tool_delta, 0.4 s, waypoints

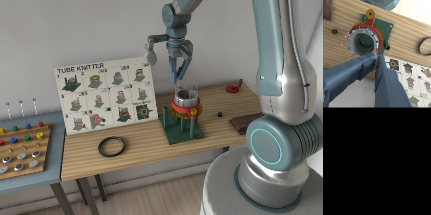R 42 469 819, -1 100 4, -97 0 -24, 4. Base. Camera 727, -2 60 80, 100 3 0

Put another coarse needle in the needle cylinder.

R502499533500500499496 B500500500
